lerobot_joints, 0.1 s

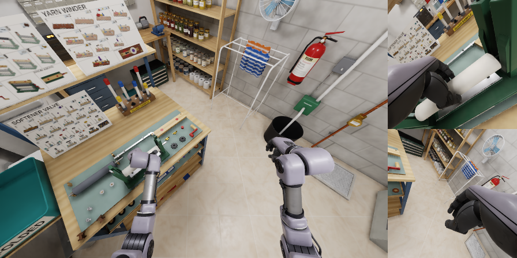R joints 13 21 126 13 -98 17, 489 -357 291, 5 -2 -100, 99 -14 5, 16, tips 15 31 124, 22 63 125, 5 62 125, -11 40 66, -27 38 59. L joints 13 -5 87 -31 -74 44, 532 312 100, -3 2 -100, -73 -68 0, 37, tips 16 -22 124, 23 -74 125, 5 -74 126, -12 -43 56, -28 -41 51. Torso joints 649. Base. Head 0 55. Camera 232 0 852, 57 0 -82, 0 -100 0
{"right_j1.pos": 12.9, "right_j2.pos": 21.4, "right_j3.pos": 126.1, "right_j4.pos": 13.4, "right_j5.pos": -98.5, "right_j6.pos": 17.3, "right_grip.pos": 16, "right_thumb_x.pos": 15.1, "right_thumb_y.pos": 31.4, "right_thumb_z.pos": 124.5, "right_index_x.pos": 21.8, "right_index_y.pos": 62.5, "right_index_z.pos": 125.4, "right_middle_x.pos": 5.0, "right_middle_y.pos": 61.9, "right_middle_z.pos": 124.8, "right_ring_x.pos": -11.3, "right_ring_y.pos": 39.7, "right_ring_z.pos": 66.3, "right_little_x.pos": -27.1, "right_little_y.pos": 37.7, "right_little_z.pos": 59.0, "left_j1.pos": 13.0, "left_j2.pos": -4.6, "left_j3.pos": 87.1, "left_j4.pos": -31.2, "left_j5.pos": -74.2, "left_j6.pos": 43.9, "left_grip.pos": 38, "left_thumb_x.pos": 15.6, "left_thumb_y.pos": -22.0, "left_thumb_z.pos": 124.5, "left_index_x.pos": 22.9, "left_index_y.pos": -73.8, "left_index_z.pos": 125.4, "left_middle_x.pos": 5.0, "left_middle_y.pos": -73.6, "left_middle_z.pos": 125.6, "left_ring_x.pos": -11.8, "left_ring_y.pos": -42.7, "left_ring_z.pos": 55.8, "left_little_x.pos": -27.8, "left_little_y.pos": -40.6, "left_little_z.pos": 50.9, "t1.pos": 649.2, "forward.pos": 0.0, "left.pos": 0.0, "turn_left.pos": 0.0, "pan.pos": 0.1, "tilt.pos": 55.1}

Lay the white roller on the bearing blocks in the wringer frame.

{"right_j1.pos": 12.8, "right_j2.pos": 21.3, "right_j3.pos": 126.1, "right_j4.pos": 13.4, "right_j5.pos": -98.5, "right_j6.pos": 17.2, "right_grip.pos": 16, "right_thumb_x.pos": 15.0, "right_thumb_y.pos": 31.4, "right_thumb_z.pos": 124.8, "right_index_x.pos": 21.4, "right_index_y.pos": 62.5, "right_index_z.pos": 125.4, "right_middle_x.pos": 5.0, "right_middle_y.pos": 62.4, "right_middle_z.pos": 125.6, "right_ring_x.pos": -11.4, "right_ring_y.pos": 39.6, "right_ring_z.pos": 66.2, "right_little_x.pos": -27.5, "right_little_y.pos": 38.2, "right_little_z.pos": 58.9, "left_j1.pos": 12.9, "left_j2.pos": -4.5, "left_j3.pos": 87.1, "left_j4.pos": -31.2, "left_j5.pos": -74.2, "left_j6.pos": 43.8, "left_grip.pos": 26, "left_thumb_x.pos": 16.6, "left_thumb_y.pos": -22.0, "left_thumb_z.pos": 124.5, "left_index_x.pos": 22.9, "left_index_y.pos": -72.8, "left_index_z.pos": 125.4, "left_middle_x.pos": 5.0, "left_middle_y.pos": -72.6, "left_middle_z.pos": 125.6, "left_ring_x.pos": -11.6, "left_ring_y.pos": -42.7, "left_ring_z.pos": 55.8, "left_little_x.pos": -27.7, "left_little_y.pos": -40.7, "left_little_z.pos": 50.9, "t1.pos": 649.3, "forward.pos": 0.0, "left.pos": -0.1, "turn_left.pos": 0.0, "pan.pos": 0.1, "tilt.pos": 55.1}
